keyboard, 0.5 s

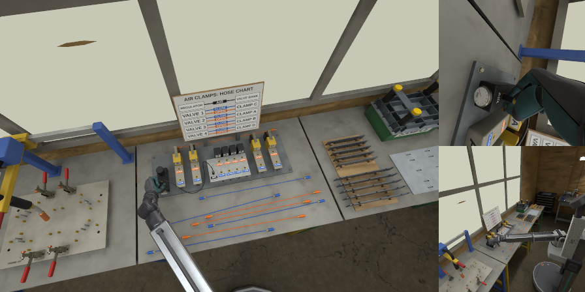R -326 1087 363, 47 68 57, -83 10 56, 0, tips 18 35 122, 15 65 123, 7 33 71, -7 29 65, -18 30 57. Base. Camera 1165, -2 88 47, 100 2 0

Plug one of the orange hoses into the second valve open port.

> a8 r15 s11 e1 j1 z6 thumb -2 0 0 index 0 -2 0 middle -1 3 12 ring 0 2 6 little 0 1 6
